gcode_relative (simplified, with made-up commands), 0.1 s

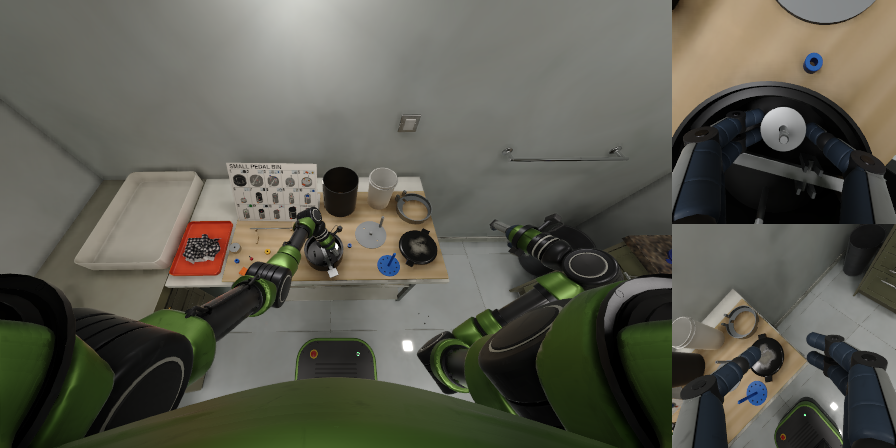R 424 -501 1242, 56 -26 -79, -63 -75 -20, 50, tips 0 -34 146, 12 33 147, -12 33 147. L 558 14 886, 18 -22 -96, -84 -54 -3, 44, tips 0 31 145, 12 -30 146, -12 -30 146. Base. Head 0 58. Camera 103 -2 1822, 53 0 -85, 0 -100 0

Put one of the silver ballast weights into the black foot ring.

T1 G91 G1 X0.0 Y0.0 Z0.0 A0.0 B0.0 C0.0 S50.2
T2 G91 G1 X0.0 Y0.0 Z0.0 A0.0 B0.0 C0.0 S49.9
T2 M100 (thumb) 0.0 1.4 0.0
T2 M100 (index) 0.0 -1.8 0.1
T2 M100 (middle) 0.0 -1.5 0.1
